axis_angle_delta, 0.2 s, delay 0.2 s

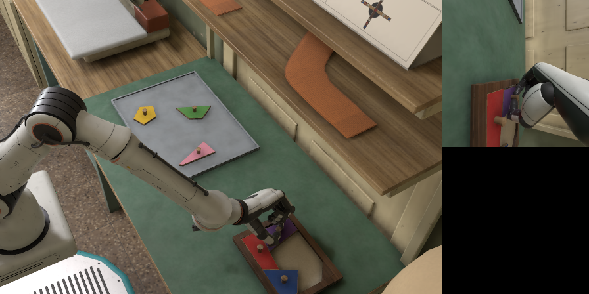R 703 -350 825, 45 -50 -74, 75 67 1, 2, tips 25 47 155, 26 79 157, 9 62 102, -14 57 90, -30 56 82. Camera 197 -930 1980, 32 60 -73, 88 -47 0

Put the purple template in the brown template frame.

position: 0.0 0.6 0.0; gripper: 0.0; thumb: 0.0 0.1 -0.1; index: 0.0 -0.2 -0.1; middle: 0.0 0.0 0.0; ring: 0.0 0.0 0.0; little: 0.0 0.0 0.0
